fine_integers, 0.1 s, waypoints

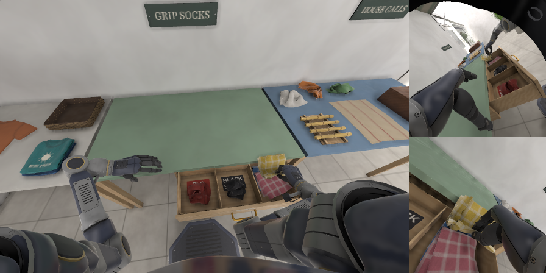R 353 -435 792, 39 0 -92, 92 0 39, 0, tips 15 37 125, 21 52 126, 4 52 126, -12 47 122, -28 49 110. L 370 209 918, 6 -42 -91, -11 90 -42, 96, tips 15 18 120, 21 -108 123, 4 -112 122, -12 -113 118, -28 -110 98. Base. Camera 107 -9 1491, 61 -7 -79, -12 -99 0
35303,-43545,79152,20072,20016,4018,0,1470,3747,12514,2107,5177,12606,418,5178,12569,-1240,4698,12192,-2801,4900,10952,36975,20947,91774,-1918,30324,-6681,9600,1473,1830,11977,2070,-10773,12334,372,-11226,12191,-1240,-11252,11842,-2785,-10962,9800,0,0,0

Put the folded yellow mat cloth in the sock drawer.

34086,-43552,78322,20600,20561,3102,0,1958,7366,10694,1892,3020,11579,485,4109,12016,-1237,4753,12181,-2795,4896,10952,36975,20991,91762,-1983,30328,-6645,9600,1461,1860,11940,2103,-11197,12045,375,-11244,12188,-1235,-11300,11862,-2779,-10967,9795,4,-5,-1
